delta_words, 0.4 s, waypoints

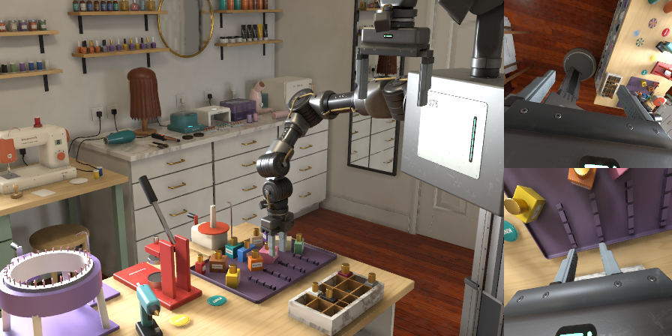R 78 761 1629, 0 100 0, 70 0 71, 40. L 253 157 989, 0 100 0, -74 0 68, 110. Base. Camera 881, 0 28 96, 100 1 0

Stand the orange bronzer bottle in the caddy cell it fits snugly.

R left 71 down 20 away 95 tipaway 0 L right 0 B500500500
